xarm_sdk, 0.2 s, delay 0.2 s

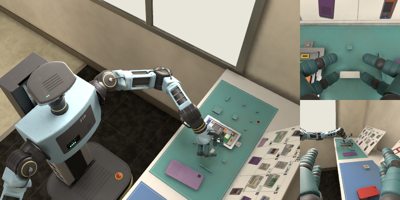R 392 -336 289, 27 96 -7, 96 -26 10, 112, tips 19 -66 131, 19 66 131, -19 66 131, -19 -66 131. L 613 301 43, 67 -1 -74, -2 -100 0, 37, tips 19 26 111, 19 -26 111, -19 -26 111, -19 26 111. Base. Camera 763 -325 1290, -36 45 -82, 80 59 -3
right.set_servo_cartesian([391.6, -335.8, 288.6, 125.2, -83.1, 129.2])
right.set_gripper_position(850)
right.move_thumb(18.6, -65.8, 131.2)
right.move_index(18.6, 65.7, 131.2)
right.move_middle(-18.6, 65.7, 131.2)
right.move_ring(-18.6, -65.7, 131.2)
left.set_servo_cartesian([613.3, 301.0, 43.1, -179.9, -42.1, -1.1])
left.set_gripper_position(278)
left.move_thumb(18.6, 26.2, 110.5)
left.move_index(18.6, -26.5, 110.8)
left.move_middle(-18.6, -26.5, 110.8)
left.move_ring(-18.6, 26.5, 110.8)
base.move(0.0, 0.0, 0.0)

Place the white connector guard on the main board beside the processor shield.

right.set_servo_cartesian([391.7, -335.8, 288.5, 125.0, -83.0, 129.4])
left.set_servo_cartesian([613.3, 300.8, 21.9, -179.9, -42.0, -0.7])
left.set_gripper_position(274)
left.move_thumb(18.6, 26.9, 111.3)
left.move_index(18.6, -27.8, 110.7)
left.move_middle(-18.6, -26.9, 110.6)
left.move_ring(-18.6, 27.0, 110.6)
